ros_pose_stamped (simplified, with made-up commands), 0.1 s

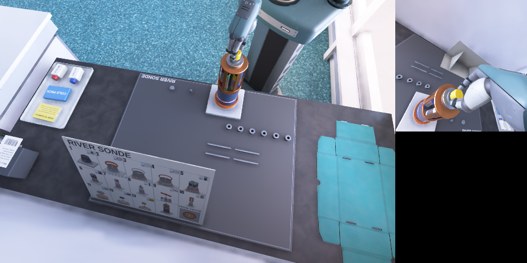R 461 112 303, 0 0 -100, 97 24 0, 14, tips 17 26 125, 15 67 126, 6 44 70. Base. Camera 823 347 732, -23 -28 -93, -74 68 -2
pose: {position: {x: 0.4612, y: 0.1118, z: 0.3028}, orientation: {x: 0.618, y: 0.786, z: -0.001, w: 0.001}}
gripper: {position: 0.0143}
thumb: {thumb_x: 0.0165, thumb_y: 0.0263, thumb_z: 0.1249}
index: {index_x: 0.0152, index_y: 0.0666, index_z: 0.1260}
middle: {middle_x: 0.0064, middle_y: 0.0445, middle_z: 0.0700}
base: {forward: 0.0000, left: 0.0000, turn_left: 0.000}

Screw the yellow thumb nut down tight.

pose: {position: {x: 0.4614, y: 0.1115, z: 0.3031}, orientation: {x: 0.619, y: 0.786, z: -0.002, w: 0.001}}
gripper: {position: 0.0184}
thumb: {thumb_x: 0.0105, thumb_y: 0.0233, thumb_z: 0.1239}
index: {index_x: 0.0202, index_y: 0.0686, index_z: 0.1250}
middle: {middle_x: 0.0064, middle_y: 0.0444, middle_z: 0.0700}
